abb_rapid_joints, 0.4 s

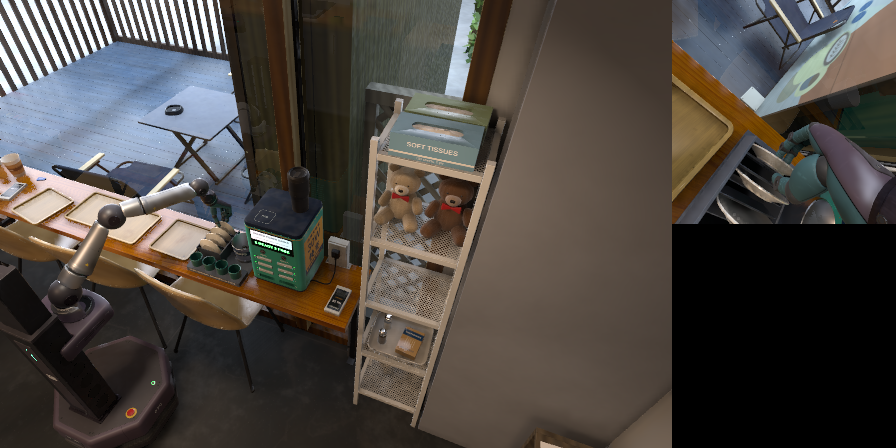R joints 23 50 -18 43 15 66 -37, 639 -337 108, -32 -20 -93, 95 -6 -31, 19, tips 15 30 124, 24 64 125, 6 64 125, -10 41 63, -22 40 58. Torso joints 470. Base. Camera -531 -1359 1474, 68 26 -68, 36 -93 0
MoveAbsJ [22.7,50.2,-17.7,42.8,14.5,66.5,-37.0], vmax, fine, tool0;
g_MoveTo 19.0;
Set_thumb [15.0,30.1,123.7];
Set_index [23.6,64.0,125.2];
Set_middle [6.3,64.1,124.7];
Set_ring [-9.9,41.2,63.1];
Set_little [-21.9,39.6,58.5];
Set_torso [470.2];
Set_base [0.0,0.0,0.0];

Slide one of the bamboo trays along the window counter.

MoveAbsJ [22.1,49.0,-17.7,43.3,14.3,67.3,-36.9], vmax, fine, tool0;
g_MoveTo 19.2;
Set_thumb [15.0,29.8,123.7];
Set_index [23.1,64.2,125.1];
Set_middle [6.3,64.0,124.7];
Set_ring [-9.9,40.1,65.9];
Set_little [-21.7,39.6,58.8];
